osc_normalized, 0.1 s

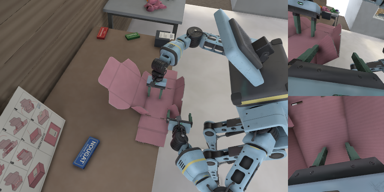R 569 -24 797, 0 22 -98, 100 0 0, 58. L 409 94 820, 4 -97 -24, -100 -4 0, 108. Base. Camera 525 801 1762, 8 -64 -77, -98 -20 6

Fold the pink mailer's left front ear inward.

[0.000, 0.000, 0.000, 0.000, 0.000, 0.000, -0.06, 0.011, 0.125, 0.010, -0.017, -0.005, 0.007, -0.96, 0.000, 0.000, 0.000]
